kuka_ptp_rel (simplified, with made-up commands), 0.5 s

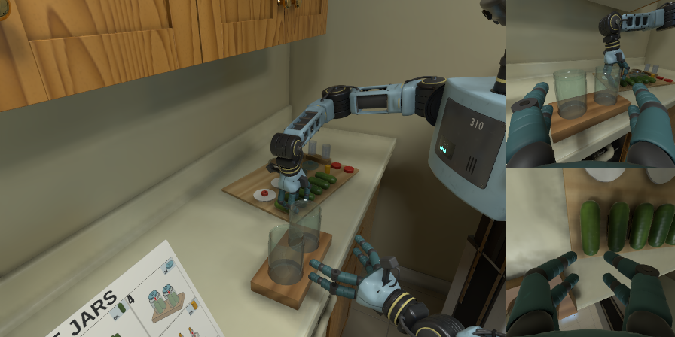R joints 80 37 -94 92 -96 96 8, 455 -187 75, -18 -20 -96, -64 -72 27, 36, tips 18 -26 131, 19 26 131, -19 26 131, -19 -26 131. L joints -5 73 -39 121 22 27 114, 406 129 137, 53 -85 0, -85 -53 0, 112, tips 19 66 131, 19 -66 131, -19 -66 131, -19 66 131. Torso joints 808. Base. Camera 576 637 622, 1 -89 -46, -100 0 -3

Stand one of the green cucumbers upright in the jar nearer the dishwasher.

R: PTP_REL {A1 -1.51, A2 0.47, A3 -0.91, A4 -0.28, A5 -1.33, A6 -1.84, A7 -0.44}
R: GRIP(36.4)
L: PTP_REL {A1 0.05, A2 -0.03, A3 -0.02, A4 0.01, A5 -0.02, A6 -0.06, A7 0.03}
